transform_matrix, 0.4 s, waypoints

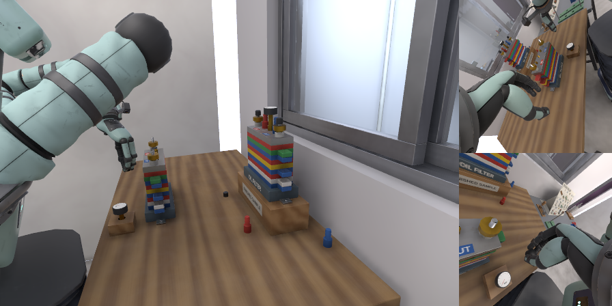R 338 -4 976, 0 0 -100, 21 -98 0, 9, tips 13 27 104, 20 49 105, 5 48 105. L 371 339 1041, 0 0 -100, -50 87 0, 34, tips 13 -16 104, 20 -62 105, 5 -63 105. Base. Camera 221 -668 1180, 50 82 -28, 84 -53 -5
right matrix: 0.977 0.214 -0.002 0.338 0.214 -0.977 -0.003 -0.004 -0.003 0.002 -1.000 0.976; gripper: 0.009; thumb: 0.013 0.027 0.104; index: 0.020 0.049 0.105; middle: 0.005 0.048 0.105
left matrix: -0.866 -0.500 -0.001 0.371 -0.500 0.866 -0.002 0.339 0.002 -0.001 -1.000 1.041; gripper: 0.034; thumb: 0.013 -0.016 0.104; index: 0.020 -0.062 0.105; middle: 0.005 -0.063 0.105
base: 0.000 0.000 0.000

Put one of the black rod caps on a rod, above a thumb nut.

right matrix: 0.977 0.213 0.009 0.406 0.213 -0.977 0.007 0.029 0.011 -0.005 -1.000 1.023; gripper: 0.000; thumb: 0.014 0.036 0.101; index: 0.019 0.044 0.103; middle: 0.005 0.043 0.103
left matrix: -0.866 -0.501 0.000 0.371 -0.501 0.866 -0.002 0.340 0.001 -0.001 -1.000 1.042; index: 0.020 -0.063 0.105
